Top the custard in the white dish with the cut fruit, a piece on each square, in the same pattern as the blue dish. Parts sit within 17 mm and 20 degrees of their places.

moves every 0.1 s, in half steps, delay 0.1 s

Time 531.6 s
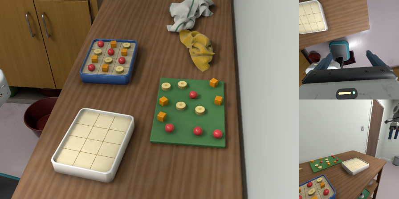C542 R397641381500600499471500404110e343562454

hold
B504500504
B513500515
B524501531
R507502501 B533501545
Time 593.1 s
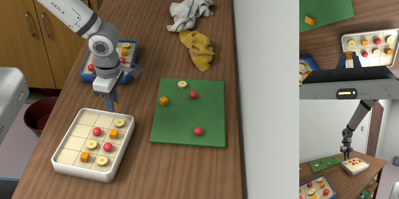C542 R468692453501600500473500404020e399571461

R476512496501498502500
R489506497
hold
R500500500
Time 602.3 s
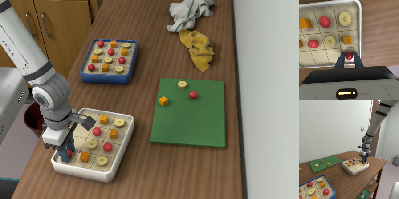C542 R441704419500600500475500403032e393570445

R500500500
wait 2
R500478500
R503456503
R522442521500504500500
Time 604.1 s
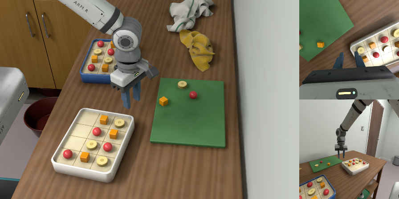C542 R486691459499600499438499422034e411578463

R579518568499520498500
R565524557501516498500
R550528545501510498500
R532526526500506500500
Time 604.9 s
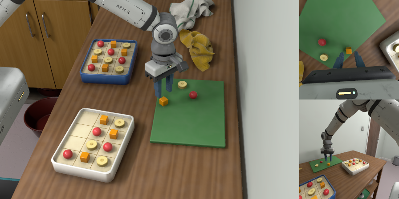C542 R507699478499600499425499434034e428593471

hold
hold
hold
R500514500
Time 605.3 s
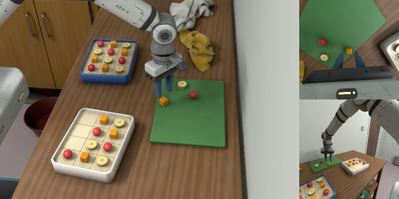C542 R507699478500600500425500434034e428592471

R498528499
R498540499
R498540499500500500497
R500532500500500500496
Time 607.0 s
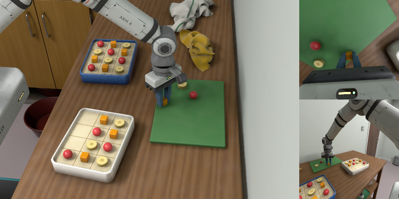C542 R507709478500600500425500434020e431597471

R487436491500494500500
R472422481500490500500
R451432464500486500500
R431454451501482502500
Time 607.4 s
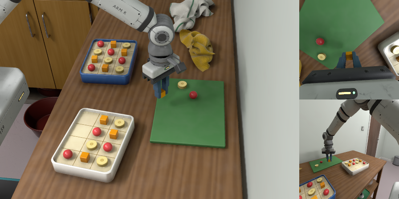C542 R504697476500600500427500431020e425589470

R420476441501478502500
R415488440500476500500
R415496438500476500500
R415498438498476501500
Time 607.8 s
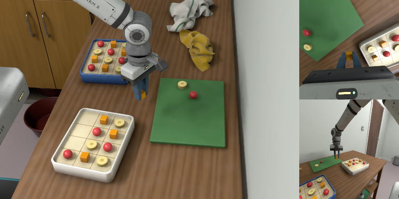C542 R488691464500600500439501421020e412578464

R415500438498474501500
R415500440501474502500
R415500440501476502500
R417502440498478501500
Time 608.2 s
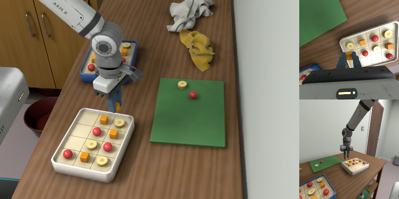C542 R470691450500600500455500411020e400571459

R418504442498478501500
R423506444501480502500
R435510451501486502500
R448512462500490500500
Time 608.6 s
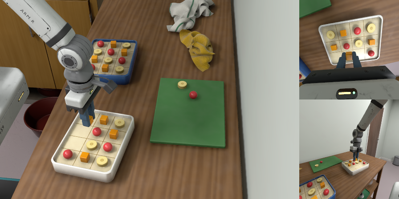C542 R452692437500600500470500404020e389567456

R465512477498494501500
R479510485
R492506492
hold
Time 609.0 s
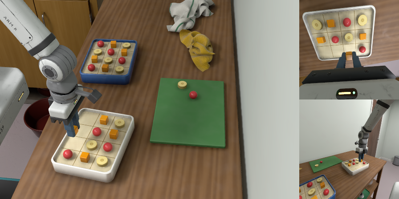C542 R444694431500600500475500403020e386566454

hold
R501500502
R501502502
R501514502
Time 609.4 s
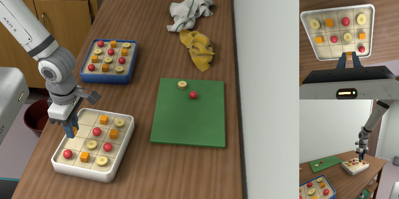C542 R444694431500600500475500403020e386566453

R501528502
R502538499
R502538499
R500530500
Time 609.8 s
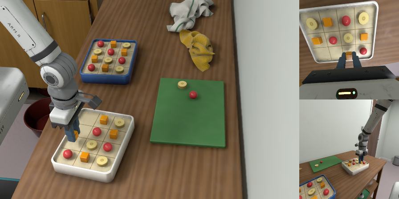C542 R444700431500600500475500403020e390568452

R500520500500498500510
R498510501500498500508
R500502500
hold
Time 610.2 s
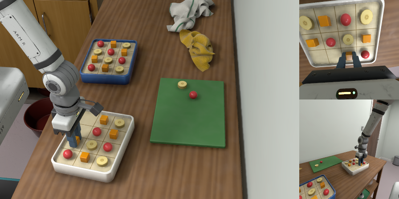C542 R444704431500600500476500403024e394570450

hold
hold
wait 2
R500480500
R503460503500500500517
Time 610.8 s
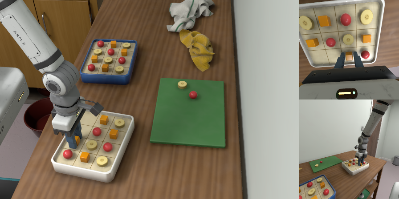C542 R444705431500600500476500403028e394570450

R519444518
R540440533
R559454550
R573474563
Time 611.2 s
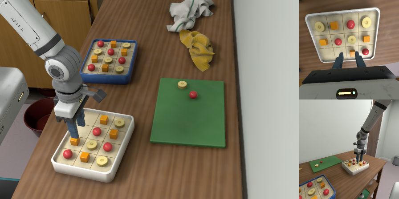C542 R448694435500600500476499403041e388567455

R581492567
R581498567
R581500567
R581500569
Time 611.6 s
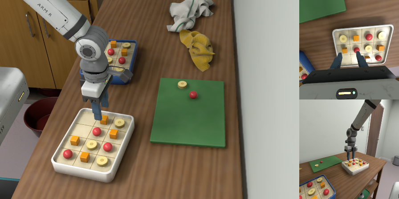C542 R465690449499600499476499403045e396570459

R581502569
R579502568
R581500567
R581500567
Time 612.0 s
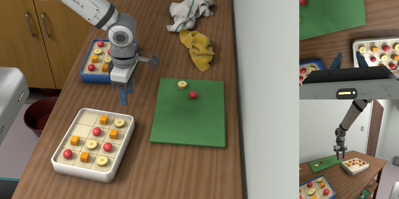C542 R482691464499600499476499403045e408576465

R581502567
R579502570
R579504570
R581506567
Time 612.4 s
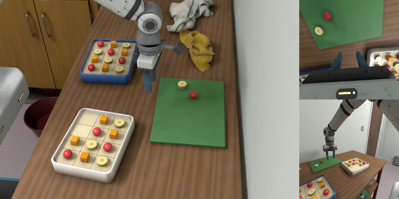C542 R499691479499600500476499403045e420585471

R578514564
R573520561
R559524550
R546526539
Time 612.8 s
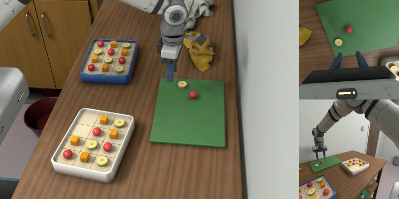C542 R516693493499600500476499403045e432598478

R527526524
R514520515
R506510507
hold
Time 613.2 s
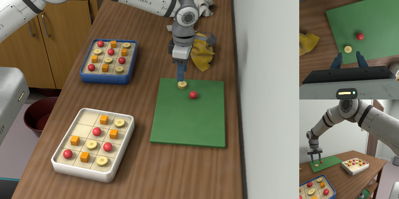C542 R522699499499600500476500403045e438607482

hold
hold
hold
R499514498
R499528498
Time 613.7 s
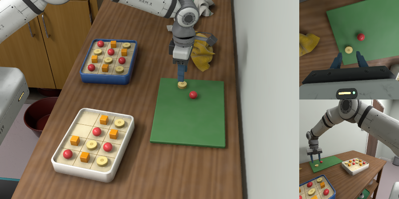C542 R523699500500600500476500403045e438607482

R500540500
R500542500500500500497
R500532500
R500518500
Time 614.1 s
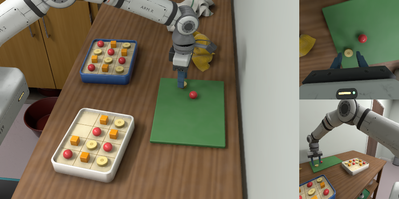C542 R523707499499600500476500403045e440610482

R500508500500500500496
hold
R500500500500500500497
hold
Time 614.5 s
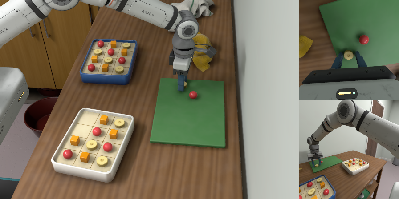C542 R523709499499600500476500403041e441612482

R500498500499500498497
hold
R498500501500500500497
hold
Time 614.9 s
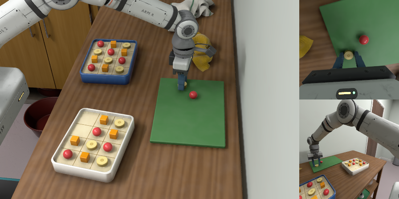C542 R523709499500600500476500403035e440611482

R500500500500500500497
hold
R500496500
R500480500
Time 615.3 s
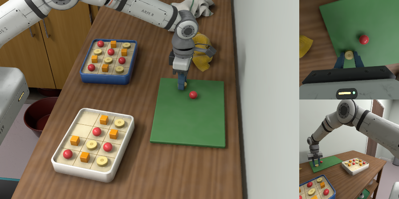C542 R523709499500600500476500403029e440611482

R498458499
R485432490
R469418477500500500497
R445432459500500500496
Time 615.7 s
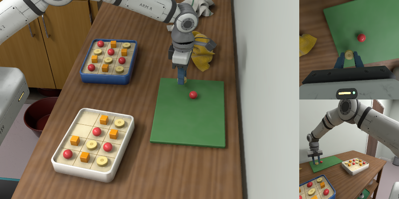C542 R522701499500600500476500403029e438606482

R425456446501500502509
R415478438
R412490437500500500497
R412496437
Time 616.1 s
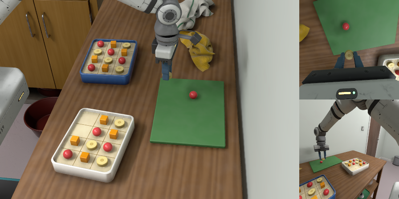C542 R508691488500600500476500403028e425590476

R412498437
R412498435499500502496
R412498437499500502509
R412498437
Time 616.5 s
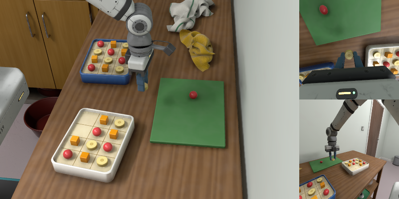C542 R489690474500600500476500403027e412579469

R412500437
R412500437
R414502436
R414504436
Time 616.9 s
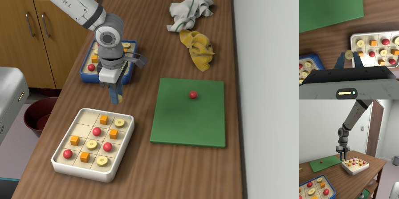C542 R470690460500600500476500403028e399571463

R419506439
R430508451
R444512461
R462514473
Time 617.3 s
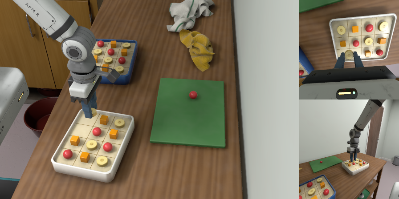C542 R453692447500600500476500403028e389567459

R477510484
R492506492
R497502497
hold
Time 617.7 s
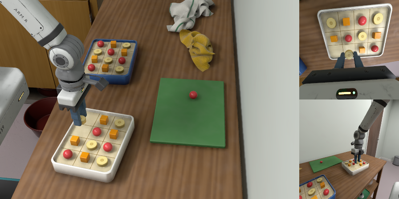C542 R447694443500600500476499403028e387566458

hold
R500514500
R502530499
R502540499
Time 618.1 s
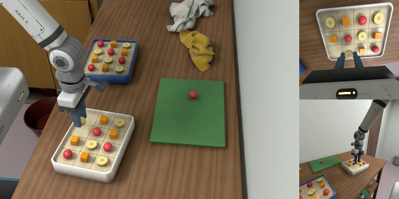C542 R447696443500600499476499403028e388567458

R500540500
R500530500
R500520500500502500511
hold
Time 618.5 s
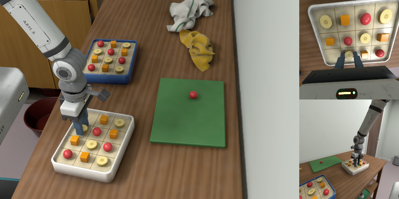C542 R447704443500600499476499403028e394569456

hold
hold
hold
hold
R500480500
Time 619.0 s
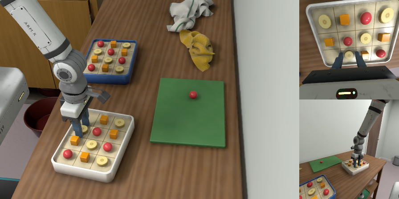C542 R447704443499600499475499403039e395570456

R505460503502500499503
R522444513
R548440524500500500500
R574454536
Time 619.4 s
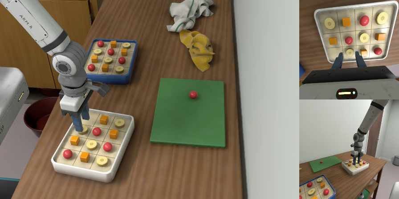C542 R449697444500600500475500403039e391568457

R588476542
R596492546
R598498548
R596500548
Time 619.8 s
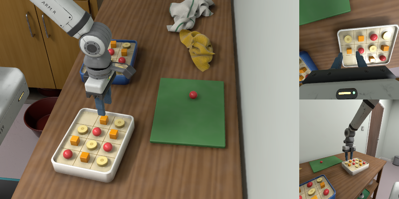C542 R467690453499600500475500403042e398570461

R596502546
R596502546
R596500546
R596500546
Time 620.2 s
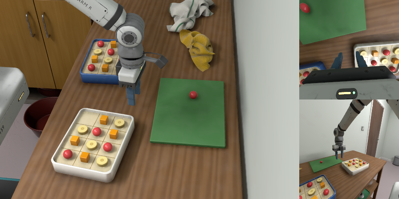C542 R488691463499600500475500403042e412579464

R596502546
R596504546
R596508546
R593514545
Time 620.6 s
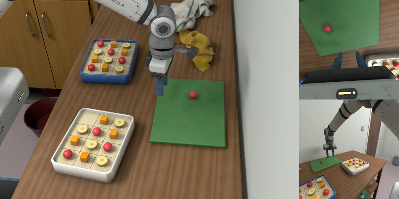C542 R508691474499600500475500403042e426590469

R586520543
R572524536
R555526526
R536524517
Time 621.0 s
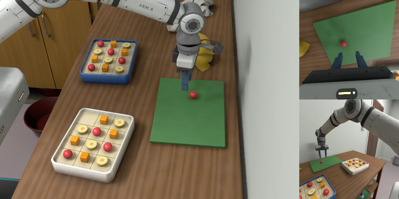C542 R526695483499600500475500403042e439607474

R519520509
R507510502
hold
R500500500
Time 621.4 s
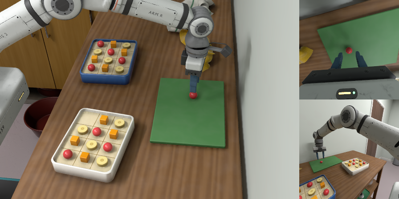C542 R532699485499600500475500403042e443614475

hold
R500502500
R498514501
R498528501
R498538501
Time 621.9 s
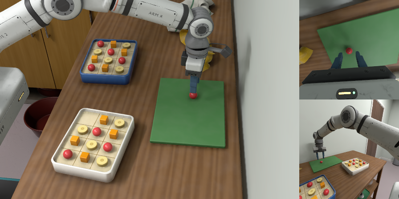C542 R532700485500600500475500403042e443615475

R498540501500500500497
R498532501
R500520500
R500508500499500498496
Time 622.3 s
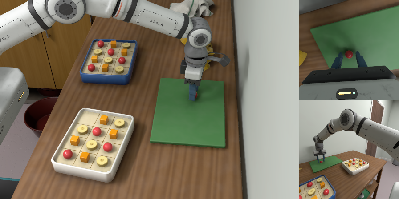C542 R531708486499600500475500403042e445618475

hold
R500498500500500500497
hold
R499500498500500500497
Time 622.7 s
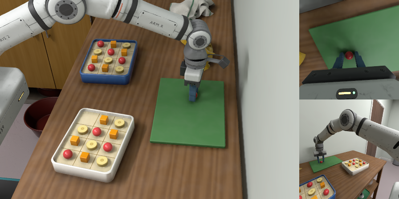C542 R531709486500600500475500403035e445618475

hold
R500498500500500500497
hold
R500500500500500500497
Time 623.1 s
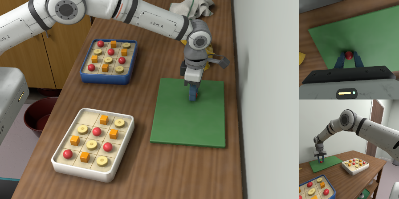C542 R531709485500600500475500403029e445618475

hold
R498496501
R498478501
R496456499500500500497
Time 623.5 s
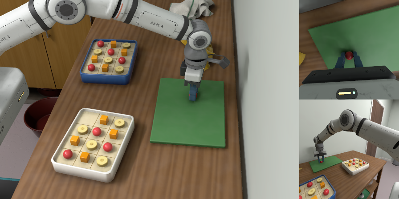C542 R531709485500600500475500403026e445618475

R481432493500500500496
R461420486500500500509
R431430475
R408456467500500500497
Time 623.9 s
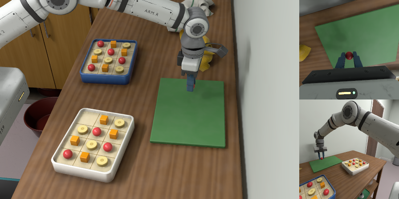C542 R527697484500600500475500403025e439608474

R396480462501500502496
R394492463501500502509
R394498461
R394498463498500501497
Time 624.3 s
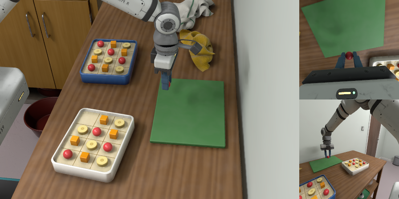C542 R507691476500600500475501403024e424589470

R394498461499500502509
R394498461
R394500463
R394502463500500500500
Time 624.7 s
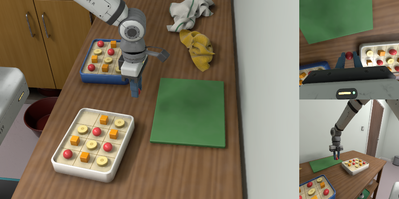C542 R484690468500600500475500403024e409577466

R396504462
R401506463
R415508469
R433512475
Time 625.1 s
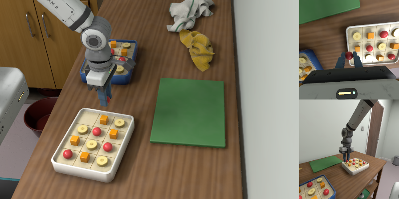C542 R462691459501600500475500403025e394569463

R454514484
R473512491
R486506495
hold
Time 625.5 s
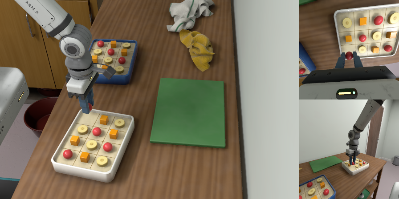C542 R451694455500600500475500403025e389567462

hold
hold
R500514500
R500528500
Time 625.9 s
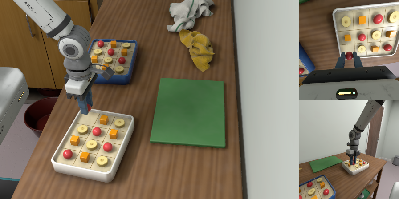C542 R450695455500600500475500403025e388567462

R500538500
R500540500
R498532501
R500520500500500500510
